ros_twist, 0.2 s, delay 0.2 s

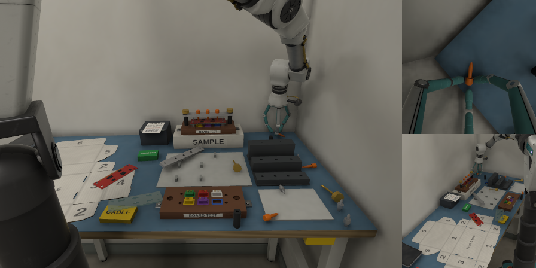R 307 -871 11, 14 -17 -98, 18 97 -14, 24, tips 0 -19 200, 16 9 199, -16 9 200. Base. Camera -373 -130 435, 81 -42 -41, -48 -88 -4

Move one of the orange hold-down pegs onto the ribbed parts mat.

twist: {linear: {x: 0.000, y: 0.000, z: 0.000}, angular: {x: 0.00, y: 0.00, z: 0.00}}
gripper: {position: 0.024}
thumb: {thumb_x: 0.000, thumb_y: 0.007, thumb_z: 0.000}
index: {index_x: 0.000, index_y: 0.000, index_z: 0.000}
middle: {middle_x: 0.008, middle_y: -0.003, middle_z: 0.000}
cmd_vel: {linear: {x: 0.000, y: 0.000}, angular: {z: 0.00}}
